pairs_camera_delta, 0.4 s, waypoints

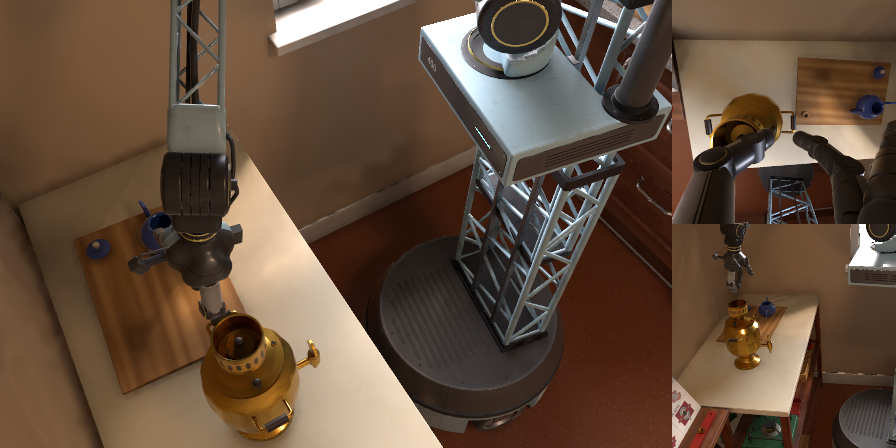R -218 111 1065, -14 58 80, -43 -76 48, 23, tips 0 -25 176, 30 125 156, 0 22 178, -30 124 157. Camera 2077, -4 -59 -81

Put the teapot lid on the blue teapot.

position x=-98 y=-52 z=+96 rotation rx=-2.8 ry=-3.5 rz=+10.9 grip=+1 thumb thumb_x=+0 thumb_y=-1 thumb_z=+0 index index_x=+0 index_y=+0 index_z=+0 middle middle_x=+0 middle_y=+1 middle_z=+0 ring ring_x=+0 ring_y=+0 ring_z=+0
